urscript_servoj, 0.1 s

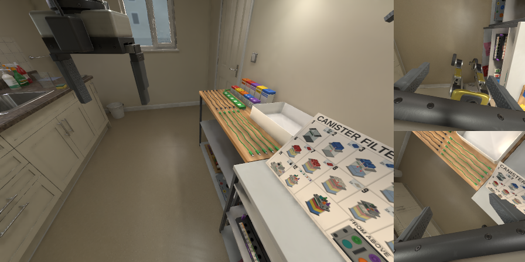R joints 131 -10 81 50 -83 -114 -12, 522 -319 571, 48 20 -86, -31 -87 -37, 110. L joints 148 40 -116 101 134 -98 54, 361 179 416, 0 0 -100, 0 -100 0, 110. Torso joints 469. Base. Head 3 35. Camera 128 5 509, 81 5 -58, 6 -100 0
servoj([2.2920, -0.1717, 1.4087, 0.8765, -1.4468, -1.9818, -0.2026]) # right
rq_move(0) # right
servoj([2.5905, 0.7004, -2.0203, 1.7659, 2.3438, -1.7044, 0.9417]) # left
rq_move(0) # left
set_torso([0.469])
set_base([0.000, 0.000, 0.0000])
set_head([0.0603, 0.6192])

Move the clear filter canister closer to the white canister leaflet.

servoj([2.2180, -0.1321, 1.2223, 0.8775, -1.2593, -1.9723, -0.1985]) # right
set_head([0.0617, 0.6191])
